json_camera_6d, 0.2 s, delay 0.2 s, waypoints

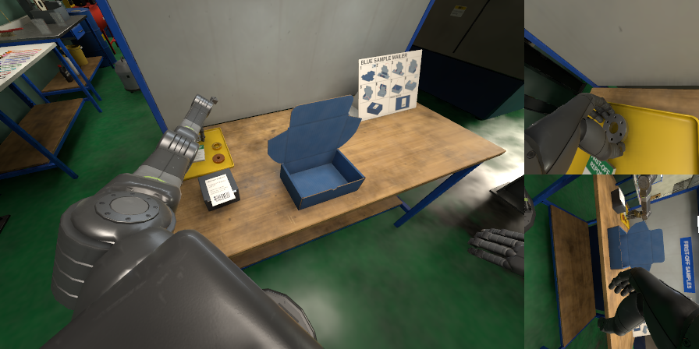R 508 183 396, 33 17 93, -83 -42 37, 57, tips 15 11 125, 21 83 126, 4 83 125, -12 83 122, -28 86 109. L -322 -183 903, 1 65 76, 91 31 -28, 54, tips 15 -13 124, 21 -82 126, 4 -82 126, -12 -80 122, -27 -81 109. Base. Head 39 49. Camera 1432, -1 -65 -76
{"right": {"position": [0.508, 0.183, 0.396], "rotation": [-0.452, 0.892, -0.009, -0.830, -0.417, 0.370], "gripper": 0.057, "thumb": [0.015, 0.011, 0.125], "index": [0.021, 0.083, 0.126], "middle": [0.004, 0.083, 0.125], "ring": [-0.012, 0.083, 0.122], "little": [-0.028, 0.086, 0.109]}, "left": {"position": [-0.322, -0.183, 0.903], "rotation": [0.418, -0.690, 0.591, 0.909, 0.310, -0.280], "gripper": 0.054, "thumb": [0.015, -0.013, 0.124], "index": [0.021, -0.082, 0.126], "middle": [0.004, -0.082, 0.126], "ring": [-0.012, -0.080, 0.122], "little": [-0.027, -0.081, 0.109]}, "base": [0.000, 0.000, 0.000], "head": [0.681, 0.850]}

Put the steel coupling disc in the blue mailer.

{"right": {"position": [0.508, 0.183, 0.396], "rotation": [-0.443, 0.896, 0.000, -0.831, -0.411, 0.375], "gripper": 0.057, "thumb": [0.015, 0.011, 0.125], "index": [0.021, 0.083, 0.126], "middle": [0.004, 0.082, 0.126], "ring": [-0.012, 0.083, 0.122], "little": [-0.028, 0.086, 0.109]}, "left": {"position": [-0.320, -0.182, 0.905], "rotation": [0.419, -0.689, 0.592, 0.908, 0.310, -0.282], "gripper": 0.036, "thumb": [0.017, -0.042, 0.119], "index": [0.021, -0.066, 0.124], "middle": [0.004, -0.073, 0.124], "ring": [-0.012, -0.078, 0.122], "little": [-0.027, -0.080, 0.109]}, "base": [0.000, 0.000, 0.000], "head": [0.678, 0.851]}
